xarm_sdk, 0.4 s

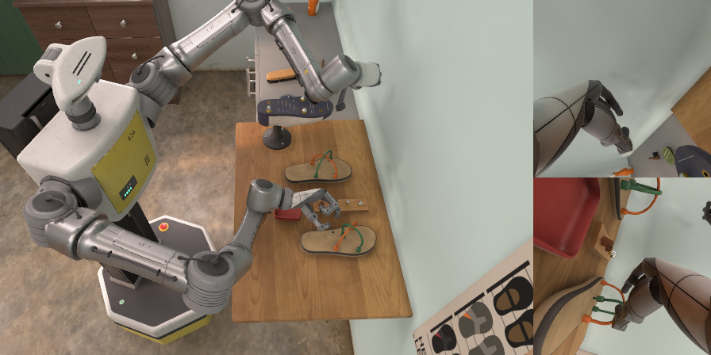R 700 100 85, 85 -37 -37, 42 90 8, 13, tips 16 30 122, 18 71 123, 7 47 80, -11 44 71. L 660 484 289, -28 64 -72, -90 -44 -4, 13, tips 16 -30 122, 18 -72 124, 7 -47 80, -11 -43 71. Base. Camera 690 -472 1063, -19 55 -81, 95 32 0
right.set_servo_cartesian([700.0, 100.3, 84.5, 167.9, 68.0, 143.7])
right.set_gripper_position(108)
right.move_thumb(16.2, 29.7, 122.2)
right.move_index(17.8, 71.4, 123.3)
right.move_middle(7.0, 46.8, 79.9)
right.move_ring(-10.7, 43.5, 71.0)
left.set_servo_cartesian([660.1, 484.2, 288.6, -177.0, 44.0, -61.9])
left.set_gripper_position(108)
left.move_thumb(16.3, -29.7, 121.9)
left.move_index(17.8, -71.7, 123.6)
left.move_middle(7.1, -46.5, 79.7)
left.move_ring(-10.8, -43.2, 71.0)
base.move(0.0, 0.0, 0.0)

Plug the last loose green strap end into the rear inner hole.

right.set_servo_cartesian([719.5, 98.8, 43.9, 168.0, 69.0, 145.8])
right.set_gripper_position(107)
right.move_thumb(16.5, 29.6, 122.4)
right.move_index(17.6, 71.9, 124.1)
right.move_middle(7.0, 46.9, 80.0)
right.move_ring(-10.7, 43.4, 70.3)
left.set_servo_cartesian([660.5, 483.8, 288.6, -177.0, 44.1, -61.8])
left.set_gripper_position(106)
left.move_thumb(16.8, -29.8, 122.0)
left.move_index(17.8, -71.5, 123.6)
left.move_middle(7.1, -46.4, 79.7)
left.move_ring(-10.9, -43.5, 70.3)
base.move(0.1, 0.1, 0.0)
